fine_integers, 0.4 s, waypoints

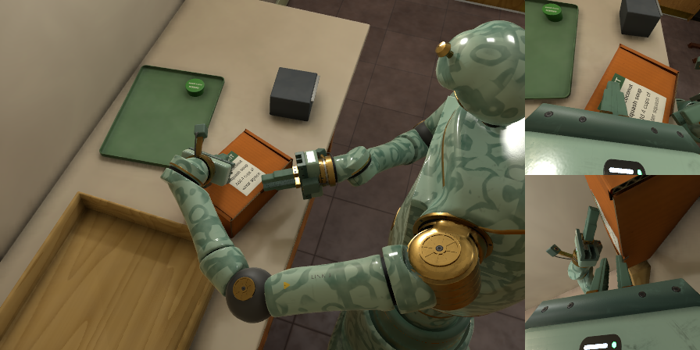R 447 59 101, 85 51 -17, -23 7 -97, 14. L 573 39 96, 2 -77 -64, -100 -1 -1, 0. Base. Camera 180 672 1071, 24 -53 -82, -91 -42 0
44746,5939,10119,-14634,10111,-6248,1434,57346,3931,9598,17112,-16969,8124,0,0,0,0

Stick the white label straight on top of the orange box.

42819,6427,7225,-14673,10046,-6178,1435,57326,3928,9260,17164,-16985,8053,0,0,-3,0
